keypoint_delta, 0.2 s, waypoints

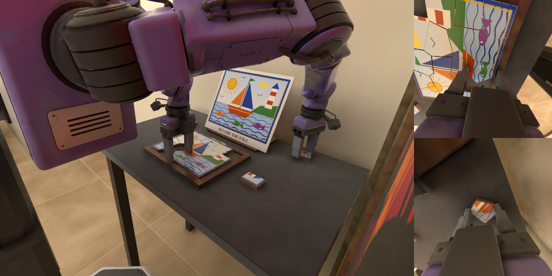R 323 358 644, 0 100 0, 89 0 46, 52. L -79 344 599, 0 100 0, -71 0 -70, 63. Base. Camera 1179, 1 44 90, 100 -2 0

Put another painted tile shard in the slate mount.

R500498500504500504495501497 L500499499501500501500499502 B500500500
